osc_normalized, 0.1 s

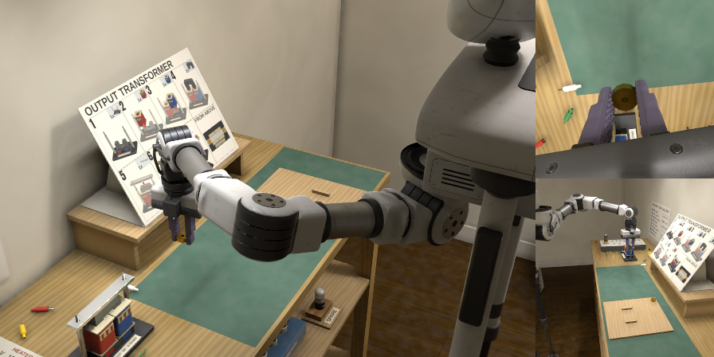R 726 102 155, 1 0 -100, -99 -11 -1, 23. Base. Camera 16 1046 1016, 40 -75 -52, -88 -47 0

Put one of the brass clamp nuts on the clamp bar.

[0.060, 0.155, 0.043, -0.006, 0.005, 0.222, 0.74, 0.000, 0.000, 0.000]
